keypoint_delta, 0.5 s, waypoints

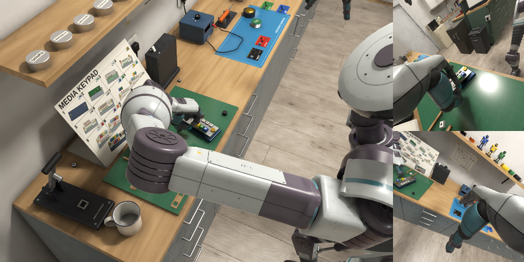R 485 692 1161, 0 100 0, -86 0 51, 119, tips 21 -14 152, 30 130 154, 6 130 155. L -20 1022 879, 8 100 3, -86 8 -51, 3, tips 24 -40 133, 27 -72 136, 9 -55 82. Camera 1097, 1 77 64, 100 -1 0

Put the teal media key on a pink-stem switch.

R500500500500499500500499500t500500500i500500500 L521514542502500509486500514t500497498i500504498m500500501
